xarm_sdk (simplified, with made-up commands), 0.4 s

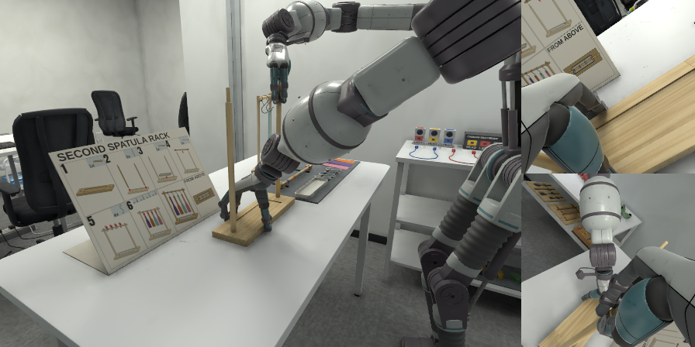R 634 128 361, -1 -1 -100, -10 99 -1, 2, tips 22 46 152, 33 63 153, 8 73 155. L 682 329 20, 1 -1 -100, -97 22 -1, 108, tips 22 7 154, 29 -123 155, 5 -120 154. Base. Camera 420 1089 420, 27 -91 -30, -96 -28 -1
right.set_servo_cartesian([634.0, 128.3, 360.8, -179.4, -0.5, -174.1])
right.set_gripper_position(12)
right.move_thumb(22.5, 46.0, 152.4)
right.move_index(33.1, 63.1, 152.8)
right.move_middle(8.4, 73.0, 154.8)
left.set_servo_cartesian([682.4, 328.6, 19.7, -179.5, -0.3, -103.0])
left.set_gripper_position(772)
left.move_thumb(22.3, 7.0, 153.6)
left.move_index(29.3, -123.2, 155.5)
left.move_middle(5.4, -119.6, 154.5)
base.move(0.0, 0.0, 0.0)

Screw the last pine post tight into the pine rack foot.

right.set_servo_cartesian([633.7, 127.9, 359.9, -180.0, -0.4, -200.6])
right.set_gripper_position(0)
right.move_thumb(21.4, 52.7, 150.4)
right.move_index(32.2, 62.8, 153.4)
right.move_middle(8.7, 65.6, 152.2)
left.set_servo_cartesian([681.2, 329.8, 14.7, -180.2, -0.3, -103.1])
left.set_gripper_position(662)
left.move_thumb(21.1, -11.0, 156.6)
left.move_index(29.5, -118.8, 156.6)
left.move_middle(5.5, -112.6, 155.5)
base.move(0.0, -0.2, 0.0)
